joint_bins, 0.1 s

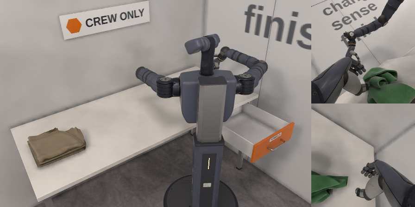R joints 85 37 -81 76 73 -63 22, 685 -191 952, -5 -1 -100, 95 32 -5, 46, tips 15 16 124, 21 78 125, 4 77 125, -13 79 122, -28 81 109. L joints 85 29 -125 82 56 42 26, 560 -31 882, 19 -76 -62, -15 60 -79, 33, tips 15 -23 124, 21 -71 126, 4 -71 125, -13 -72 122, -27 -74 109. Torso joints 649. Base. Camera -1318 263 1877, 86 2 -51, -1 -100 -4

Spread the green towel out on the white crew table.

128 128 128 128 128 128 128 123 128 128 128 128 128 128 128 128 128 128 128 128 128 128 128 128 127 129 129 129 126 128 88 128 128 128 128 128 128 128 128 128 128 128 128 128 128 128 128 128 128 128
